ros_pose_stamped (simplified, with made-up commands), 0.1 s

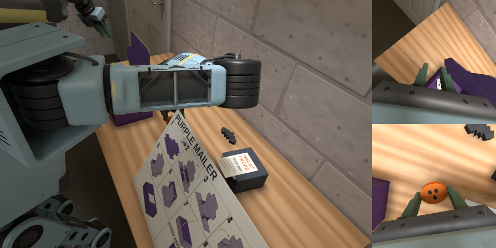R 424 -244 92, 16 -9 -98, -4 -100 8, 64. L 583 215 253, 46 -11 -88, 4 -99 14, 30. Base. Camera -140 -593 677, 66 34 -67, 51 -86 6
right_pose: {position: {x: 0.4240, y: -0.2441, z: 0.0921}, orientation: {x: 0.996, y: -0.015, z: 0.080, w: 0.043}}
right_gripper: {position: 0.0636}
left_pose: {position: {x: 0.5833, y: 0.2151, z: 0.2526}, orientation: {x: 0.969, y: 0.035, z: 0.235, w: 0.066}}
left_gripper: {position: 0.0299}
base: {forward: 0.0000, left: 0.0000, turn_left: 0.000}

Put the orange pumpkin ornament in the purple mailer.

right_pose: {position: {x: 0.4037, y: -0.1884, z: 0.0976}, orientation: {x: 0.995, y: -0.018, z: 0.089, w: 0.049}}
right_gripper: {position: 0.0606}
left_pose: {position: {x: 0.5835, y: 0.2154, z: 0.2522}, orientation: {x: 0.969, y: 0.035, z: 0.235, w: 0.066}}
